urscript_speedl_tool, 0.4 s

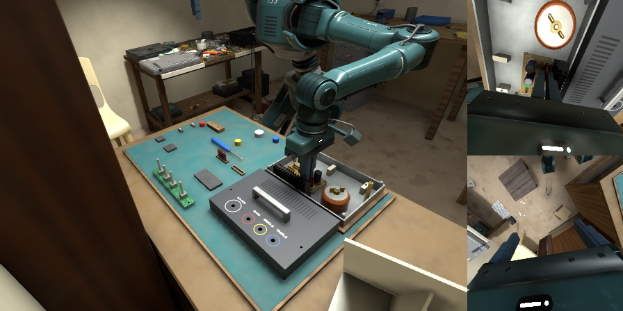R -167 170 1271, 0 100 0, 24 0 -97, 110. L 147 422 495, 1 100 0, -79 1 -62, 5. Base. Camera 477, -4 58 81, 100 6 0

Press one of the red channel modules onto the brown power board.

speedl(in_tool([0.000, 0.000, 0.000, 0.00, 0.00, 0.00]), a=5) # right
rq_move(0) # right
speedl(in_tool([0.001, -0.002, 0.011, 0.00, 0.00, 0.00]), a=5) # left
rq_move(254) # left
set_base([0.000, 0.000, 0.000])
